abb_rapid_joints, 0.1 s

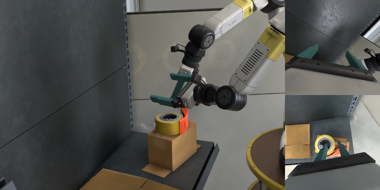R joints 21 22 58 111 130 -50 56, 578 13 269, 39 4 -92, 10 -99 0, 41. L joints 24 -3 -5 145 120 60 46, 555 208 373, 93 -36 -7, -31 -86 40, 110. Camera 141 1393 813, 36 -86 -35, -93 -37 -5
T_ROB_R: MoveAbsJ [20.8,21.8,58.0,111.1,130.2,-50.5,55.6], vmax, fine, tool0;
T_ROB_R: g_MoveTo 41.5;
T_ROB_L: MoveAbsJ [23.6,-2.5,-5.1,145.4,120.3,60.4,46.4], vmax, fine, tool0;
T_ROB_L: g_MoveTo 110.0;

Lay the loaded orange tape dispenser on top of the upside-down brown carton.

T_ROB_R: MoveAbsJ [23.7,17.7,60.4,111.8,133.5,-49.8,53.3], vmax, fine, tool0;
T_ROB_R: g_MoveTo 81.5;
T_ROB_L: MoveAbsJ [23.6,-2.5,-5.1,145.4,120.4,60.4,46.3], vmax, fine, tool0;
